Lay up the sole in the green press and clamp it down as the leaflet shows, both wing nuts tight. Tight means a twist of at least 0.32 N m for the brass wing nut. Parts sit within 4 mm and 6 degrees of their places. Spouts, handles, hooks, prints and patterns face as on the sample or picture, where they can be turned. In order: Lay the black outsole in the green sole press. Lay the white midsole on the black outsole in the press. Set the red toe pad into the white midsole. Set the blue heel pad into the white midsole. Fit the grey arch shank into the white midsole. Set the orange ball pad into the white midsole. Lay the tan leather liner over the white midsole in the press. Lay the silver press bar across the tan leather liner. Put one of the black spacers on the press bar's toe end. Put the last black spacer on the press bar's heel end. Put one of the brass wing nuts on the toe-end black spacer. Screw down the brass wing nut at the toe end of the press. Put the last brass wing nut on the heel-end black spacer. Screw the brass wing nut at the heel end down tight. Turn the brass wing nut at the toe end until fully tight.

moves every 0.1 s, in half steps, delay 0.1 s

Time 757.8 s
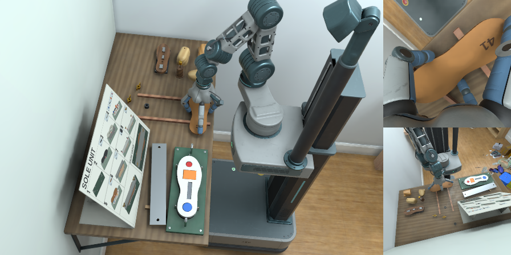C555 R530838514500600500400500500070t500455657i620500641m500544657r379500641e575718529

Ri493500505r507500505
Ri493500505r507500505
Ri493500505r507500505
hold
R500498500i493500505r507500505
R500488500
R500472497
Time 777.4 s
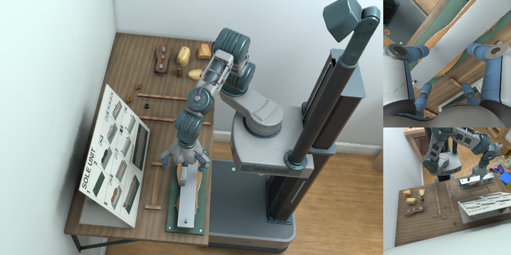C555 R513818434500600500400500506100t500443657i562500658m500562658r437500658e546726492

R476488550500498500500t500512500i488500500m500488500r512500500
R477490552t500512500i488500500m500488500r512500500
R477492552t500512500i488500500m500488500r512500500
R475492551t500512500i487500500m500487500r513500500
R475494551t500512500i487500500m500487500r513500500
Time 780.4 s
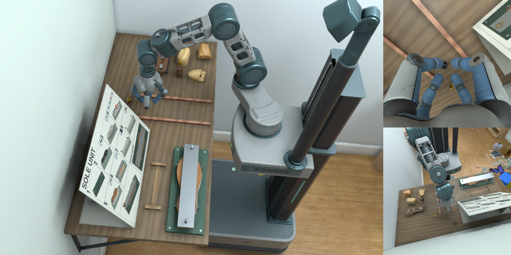C555 R476823513500600500400500502029t500476657i524500657m500524658r476500657e541728523

R491508519
R492506514
R495504511
R497502508
hold
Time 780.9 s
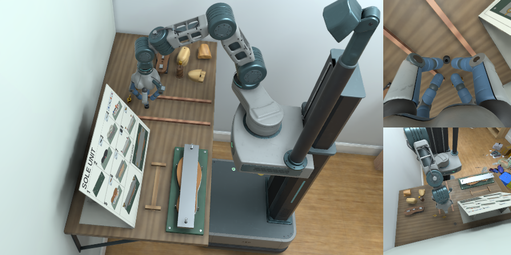C555 R474825518500600500400500503029t500476657i524500657m500524658r476500657e539729525

hold
hold
R501510498
R501522498
R500538500500498500500
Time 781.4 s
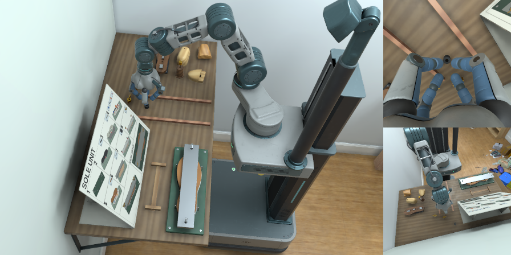C555 R474826518500600501400500503029t500476657i524500657m500524658r476500657e538729525

R500548500
R502546501
R500536500
R500526500
R500518500
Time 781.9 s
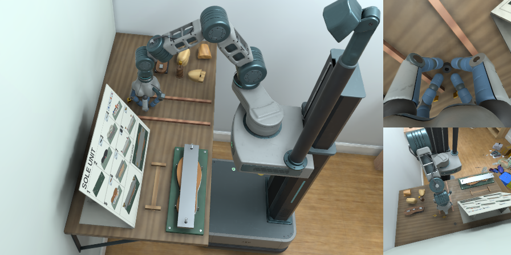C555 R474837518500600500400500502029t500476657i524500657m500524658r476500657e534732524

hold
hold
hold
Rt500511500i489500500m500488500r511500500
hold
Rt500510500i489500500r511500500
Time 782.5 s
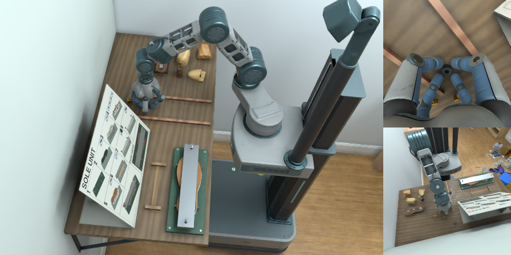C555 R474838518500600500400500502026t500478657i523500657m500523658r477500657e533733524

Rt500502499i496500498m500495497r504500498
Rt500506495i490500493m500488492r510500493
Rt500510493i483500489m500481488r517500489
Ri484500491m500482490
R500500500i485500492m500483491r515500492
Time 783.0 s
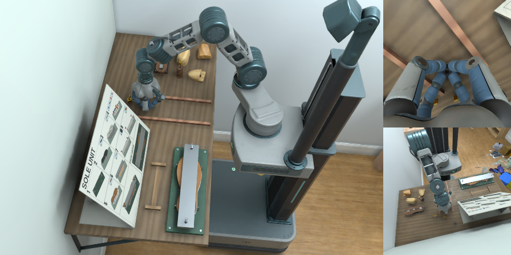C555 R474838518500600500400500502013t500484656i516500657m500516657r483500657e533733524

hold
hold
R502488497
R505476494
R517464480e527490497
R530456465
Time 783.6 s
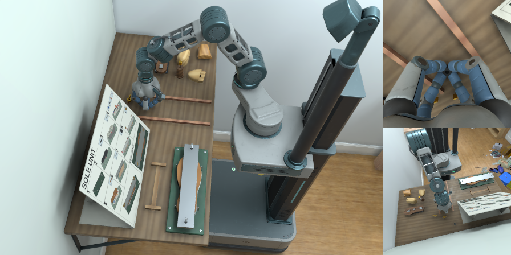C555 R474836518500600500400500502013t500484656i516500656m500516657r484500657e535732524

R545448449500502500500
R554444433498502499500
R562442422498502499500
R567444418
R572454414
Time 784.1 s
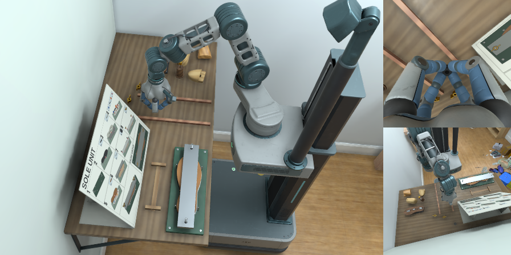C555 R486822503500600500400500503013t500484656i516500656m500516657r484500657e548725521

R573466410500502497500
R575480407
R577490405498502499500
R574498408500502500500
R568504416
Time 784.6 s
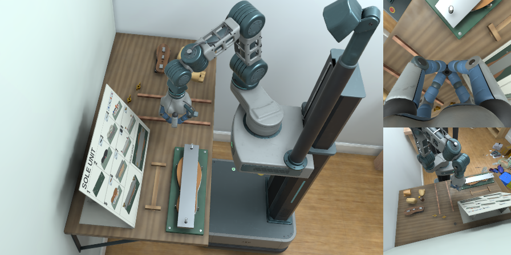C555 R506814479500600500400500505013t500484656i516500656m500516657r484500657e559720518

R559510429500502497500
R547510443
R532508459
R520506475
R510502490
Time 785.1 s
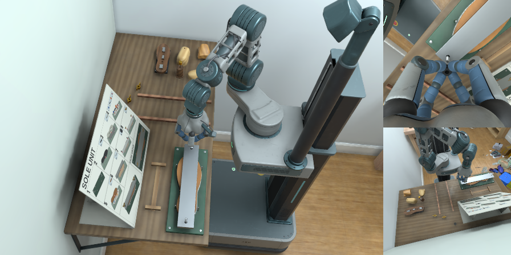C555 R520816462500600501400500506013t500484656i516500656m500516657r484500657e559720513

R504500498
hold
hold
hold
R497504500
R497508500
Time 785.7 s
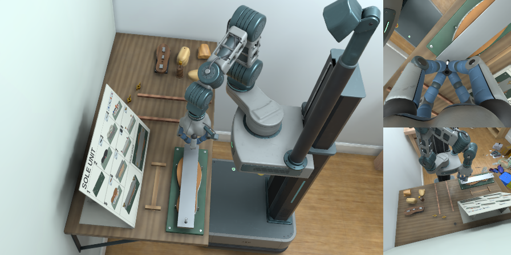C555 R521817460500600500400500506013t500484656i516500656m500516657r484500657e559720513

R497510500
R500510500
R500510500
R500510500
R500510500
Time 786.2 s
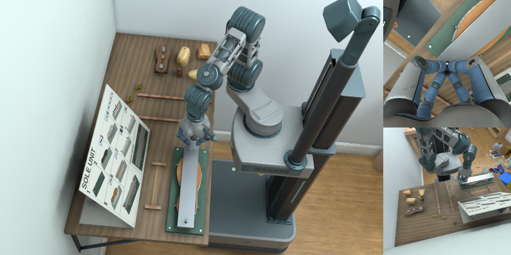C555 R521819460500600500400500506013t500484656i516500656m500516657r484500657e558720512

R500510500
R500510500
R500512500
R500512500
R500510500
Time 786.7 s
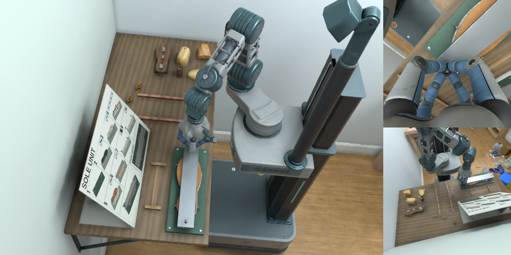C555 R521822460500600500400500506013t500484656i516500656m500516657r484500657e558721511

R500510500
R500510500e505506496
R500510500
R502510501
R500510500
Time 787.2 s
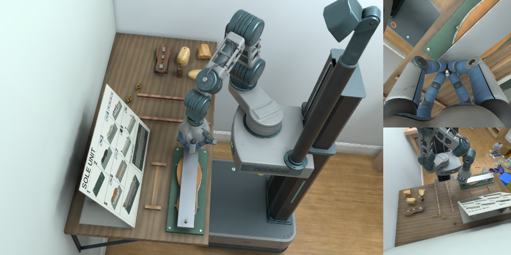C555 R521825460500600500400500506013t500484656i516500656m500516657r484500657e558722509

R500510500
R500506500499500502500
R500500500500500500500
Rt500509495i486499492m499484491r515499491
hold
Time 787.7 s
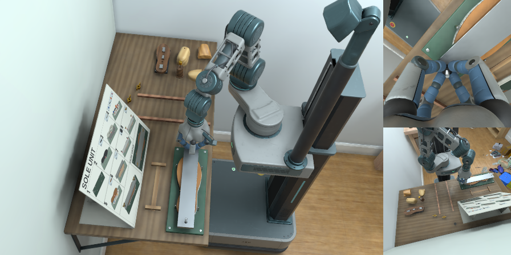C555 R521826460500600500400500506013t500484656i516500656m500516657r484500656e557722509

hold
hold
Ri486499492r515499492
Rt500507497i489499495m499487494r511499495
Rt500502499i496500498m500496498r504500498
Rt500499500i501500500m500501500r499500500
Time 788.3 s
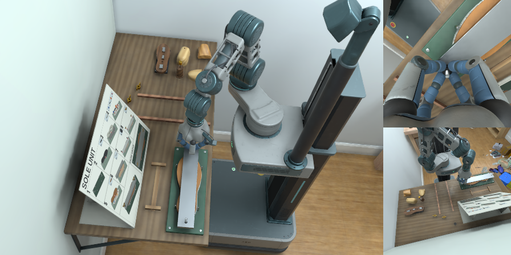C555 R521826460500600500400500506013t500484656i516500656m500516657r483500656e557722509

Rt500497500i503500500m500503500r497500500
Rt500496500i504500500m500504500r496500500
hold
Rt500499500r499500500
Rm500502500
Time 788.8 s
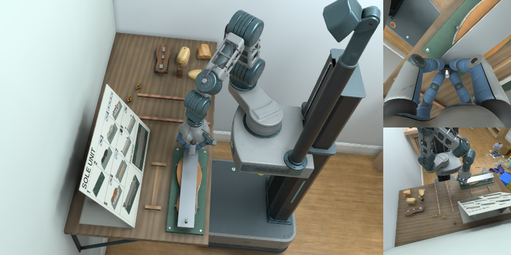C555 R521826460500600500400500506021t500479656i521500657m500520657r479500657e557722509

Rm500502500
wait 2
R500498500t500499500
R500488500t500497500i503500500m500504500r497500500
R499474502t500496501i504500501m500504501r496500501
R495454506500498500500t500496501r496500501
R490440517500494500500
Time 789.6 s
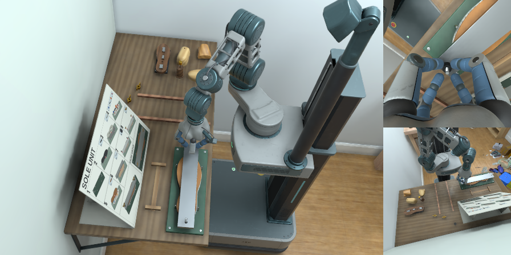C555 R521822461500600500400500506029t500477657i523500657m500524657r477500657e558721510

R475432538499486502500
R461430561499476502500i501500500r499500500
R448434578502470501500
R439440584502468501500m500499500
R424454583502468501500
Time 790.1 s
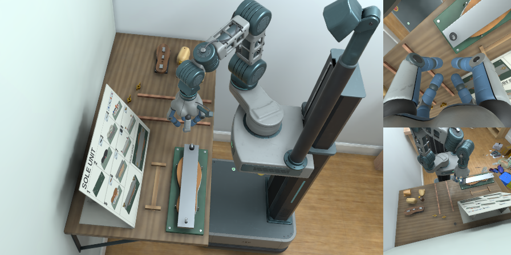C555 R511804475499600499401499487031t500475657i525500657m500525658r475500657e564719520

R414468581502468501500
R401484574502470501500
R396494568500474503500
R391504562500476503500
R389512558500478503500
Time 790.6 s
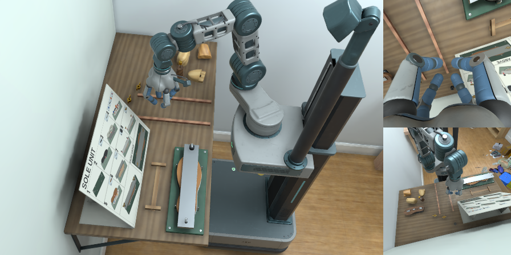C555 R487798495498600498408498461030t500475657i525500657m500524657r475500657e556720521

R387518554500478503500
R387522549502478504500e408542497
R387530544502480504500
R389538538502482504500
R395552522500484503500
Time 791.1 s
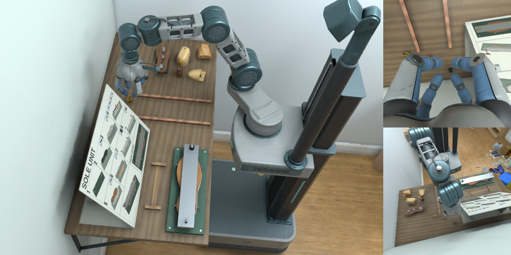C555 R458803508498600498417497444030t500475657i525500657m500524657r475500657e533729520

R408564507500488503500
R432566495
R453560486500496503500
R471546482
R483532485
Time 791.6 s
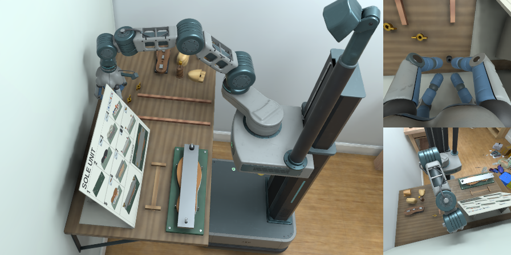C555 R439818509498600498422497437030t500475657i525500657m500524657r475500657e513742518

hold
R498504499
hold
hold
R498510499
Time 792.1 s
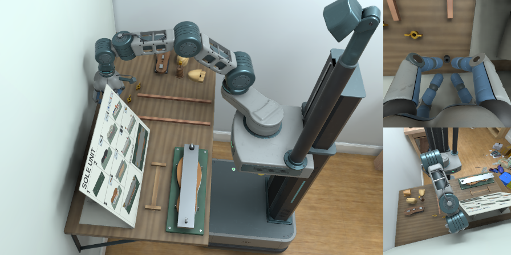C555 R438821508497600498422496437030t500475657i525500657m500524657r475500657e511744516

R496520499
R493534500
R490544500
R491552499
R494552498
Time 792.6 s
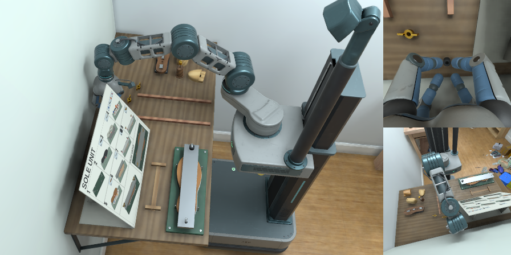C555 R436829508497600498422496437030t500475657i525500657m500524657r475500657e509746516

R497542498e490522500
R498530499e494518501
R499520502
R500514500
R500506500
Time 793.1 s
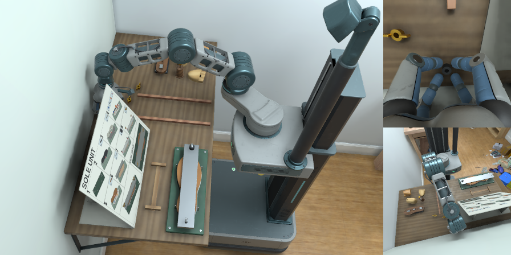C555 R435838508497600498422496437030t500475657i525500657m500524657r475500657e506751516

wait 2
Rt500511500i488500500m500488500r511500500
hold
Rt500511500i489500500m500492500r511500500
Rt500502498i496500497m500495496r504500497
Rt500506495i490500493m500487492r511500493
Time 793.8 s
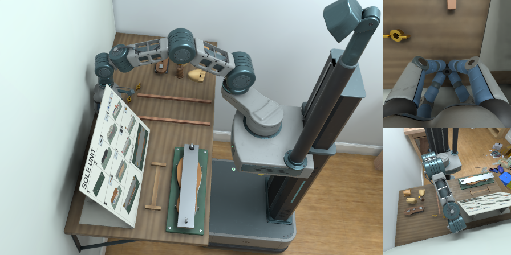C555 R436838508497600498422496437015t500483658i517500659m500517659r482500658e506751516

Rt500510493i483500489m500481488r517500489
Ri484500491m500483491r516500491
Rt500509495r515500492
R500500500
hold
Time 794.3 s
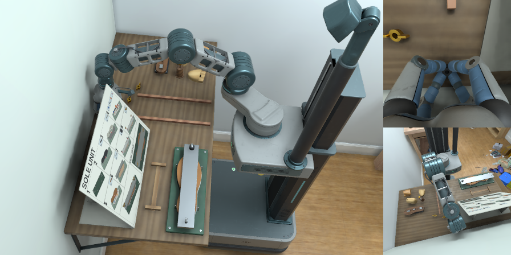C555 R435838508497600498422496437013t500484656i516500656m500516657r484500656e506751516

hold
R500488500
R503474500
R517458500
R537448500
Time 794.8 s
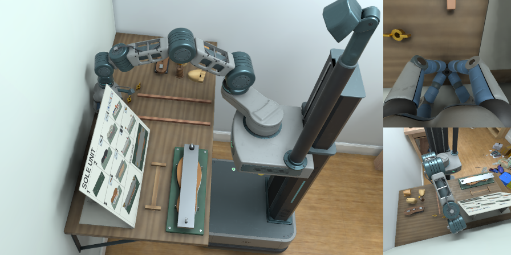C555 R436835507497600498422496437013t500484656i516500656m500516657r484500656e508748516

R567448499
R593452498
R610452498
R617452496
R617454486
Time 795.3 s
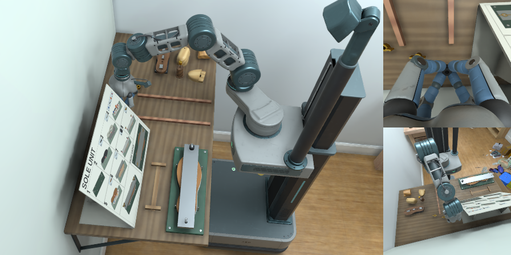C555 R454823507496600498422495437013t500484656i516500656m500516657r484500656e525735519

R613458471
R605464448
R596470426
R580476407501500496500
R567484395
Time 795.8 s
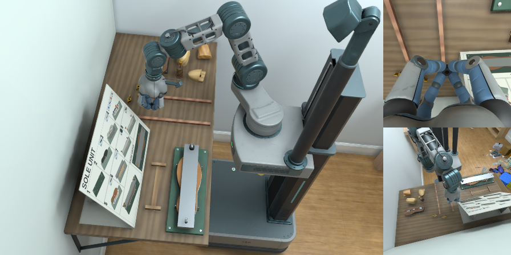C555 R483812497496600498422495437013t500484656i516500656m500516657r484500656e550723520

R554492386e508500469
R545496380e494508461
R537498378500500497500
R529502375
R526504376
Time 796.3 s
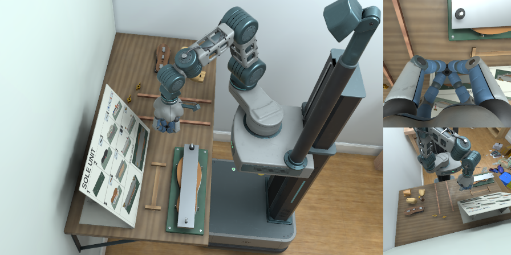C555 R497810467497600499422497437013t500484656i516500656m500516657r484500656e552723511

R528502377
R529502378501500498500
R528502377
R528504377
R528502377e480528416
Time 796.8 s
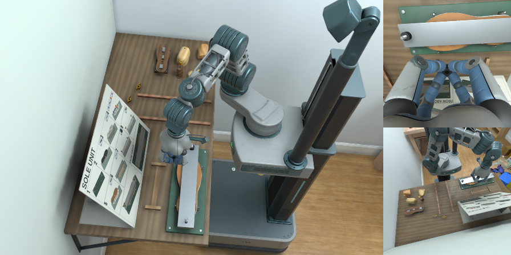C555 R504811434499600500422499438013t500484656i516500656m500516657r484500656e544726492

R527502378498500499500e481534414
R528504380
R526506383
R526506390
R523510408498500499500
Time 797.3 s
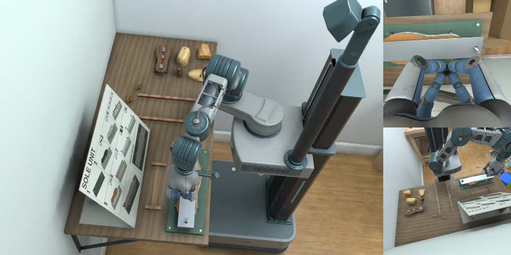C555 R512812402500600500422500438013t500484656i516500656m500516657r484500656e538734468

R516516430
R508522459
R504522481
R501514496t500508497m500483491
R500506500
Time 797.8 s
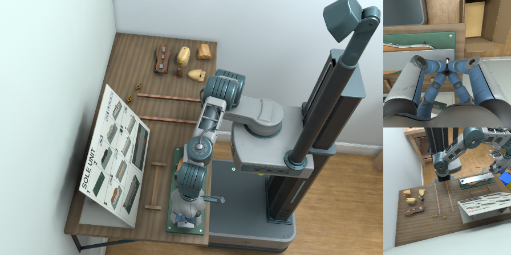C555 R515816386500600500422500438013t500484656i516500656m500516657r484500656e537740454

hold
hold
hold
R500504500
R500508500
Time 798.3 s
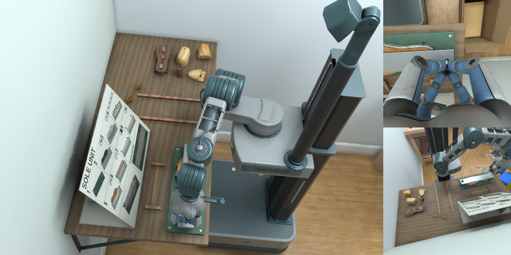C555 R515817385500600500422500438013t500483656i516500657m500516657r484500656e537740454

R500512500
R500512500
R500512500
R502510501
R502510501
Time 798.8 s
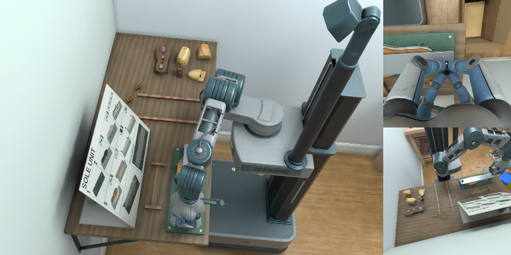C555 R516820385500600500422500438013t500483656i516500657m500516657r484500656e537741453

R500512500
R498512499
R500512500
R500510500
R500510500
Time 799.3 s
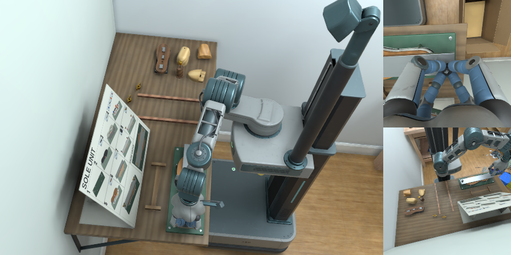C555 R516823385500600500422500438013t500483656i516500657m500516657r484500656e536742453

R500512500
R500512500
R500510500
R500510500
Rt500509495i485499492m500484491r515499491
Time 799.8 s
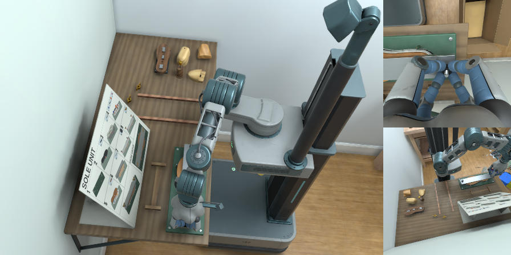C555 R516826385500600500422500438013t500483657i516500656m500516657r484500656e536742452

R500500500
hold
hold
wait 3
Rt500507496i487499493m500486492r513499493
Rt500503498i495500497m500494497r505500497
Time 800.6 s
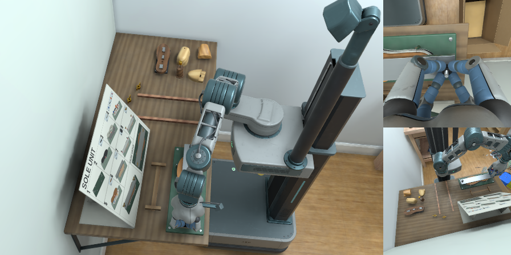C555 R516826385500600500422500438013t500484656i516500657m500516657r484500656e536743452

Rt500499500i501500500m500501500r499500500
Rt500497500i503500500m500503500r497500500
Rt500496500i504500500m500504500r497500500
hold
Rt500499500i502500500
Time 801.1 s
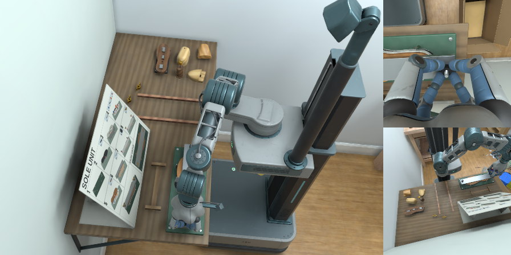C555 R516826385500600500422500438020t500480656i519500657m500519657r480500656e536743452

hold
hold
R500488500t500498501i504500501m500506501r497500501
R500472503t500497501m500507501r496500501
R500452507t500496501i504500501m500505501r496500501
R498438516
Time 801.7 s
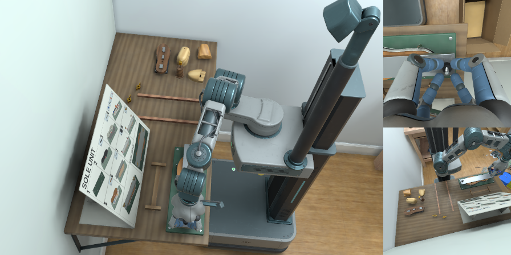C555 R516822386500600500422500438029t500477657i523500657m500525657r477500657e536742453

R492432541500502500500
R488434571500504500500i501500500r499500500
R485448598500506500500
R484464614503508500500i499500499m500498499r501500500
R482474620503508500500i499500500m500499500r500500501
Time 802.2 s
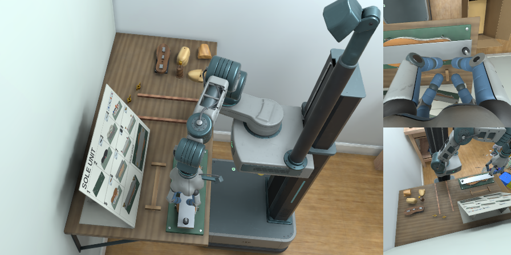C555 R513806406500600499419499441031t500475657i525500657m500526658r475500657e540730472

R482478620501508498500
R481480622501508498500
R479480621501508498500
R473482619501508498500i501500500r500500499
R468486618502508501500
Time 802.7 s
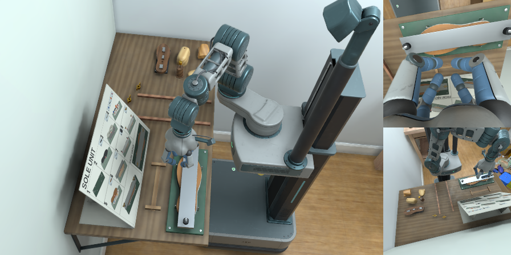C555 R508801435500600499416500446031t500475657i524500657m500525658r475500658e545724493

R461492618502508501500
R458496615503508500500
R452500613501508498500
R446504612501508498500
R443508609502508501500e498508533
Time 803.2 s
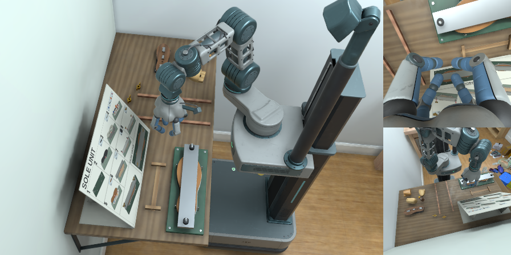C555 R497799466500600499412500453031t500475657i525500657m500525658r475500657e551721510

R438512606502508501500e493510527
R435516603502508501500e479514522
R430518600502508501500
R428522599500508500500
R426522595500508500500
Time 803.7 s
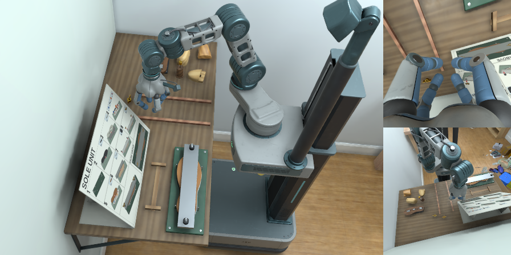C555 R480803493500600500409500459031t500475657i525500657m500525658r475500657e547723517

R425524593502508501500
R427526593502506501500
R431532588502506501500
R437538580500506503500
R449546560500506503500
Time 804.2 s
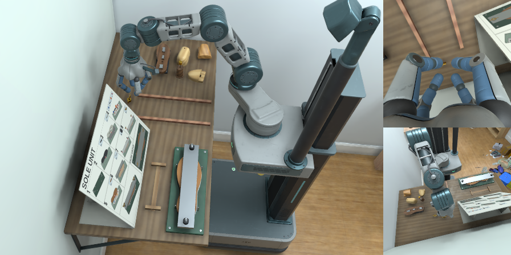C555 R459812520501600499406501465031t500475657i525500657m500525658r475500657e529732525

R466548540
R481540519
R495530504
R501516498
R501506498
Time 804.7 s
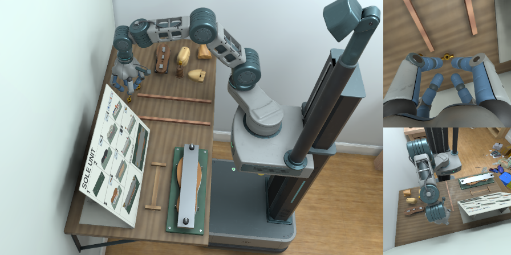C555 R455821526500600499406500467031t500475657i525500657m500525658r475500657e524736526

hold
hold
R500508500
R500518500500502500500
R500534500
R498544499500502500500
